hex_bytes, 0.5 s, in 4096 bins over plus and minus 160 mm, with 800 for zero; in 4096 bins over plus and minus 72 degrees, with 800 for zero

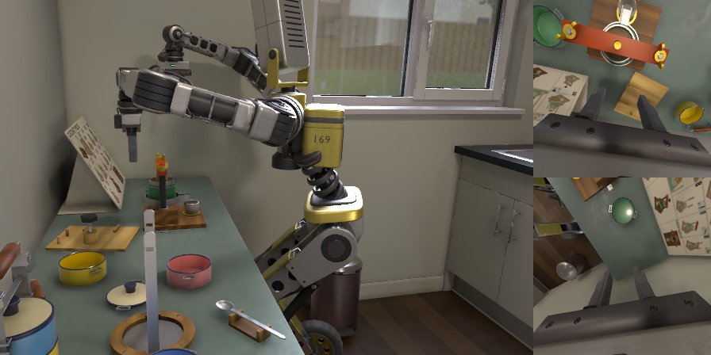R -319 122 1594, 0 100 0, -100 0 2, 36. L -366 260 1229, 0 100 0, 26 0 -97, 57. Base. Camera 465, 1 25 97, 100 -3 0

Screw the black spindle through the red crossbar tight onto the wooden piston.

800800800800800800AC553BB3C9658038055C07C4800800800
